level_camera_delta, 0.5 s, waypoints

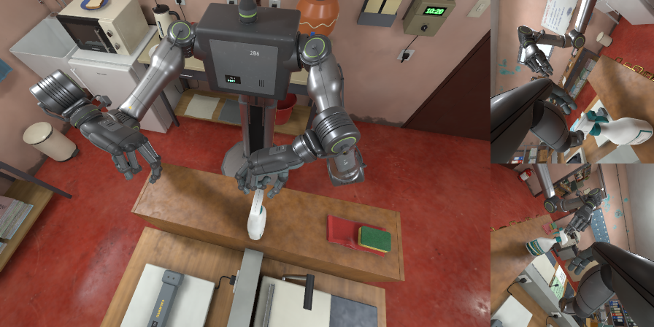R -295 510 250, 6 84 -54, 97 -17 -15, 60, tips 18 17 148, 29 94 150, 7 95 149, -12 48 78, -26 47 70. L 10 562 223, -23 86 -45, 96 12 -25, 46, tips 18 -24 148, 28 -87 149, 8 -88 149, -12 -48 79, -25 -47 71. Camera 860, -4 88 47, 100 5 0

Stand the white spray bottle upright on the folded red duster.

R500500500500500500501t500499500i500500500m500500500r500500500l500500500 L490542476500498500488t500495500i500507500m500507500r500499499l500499500
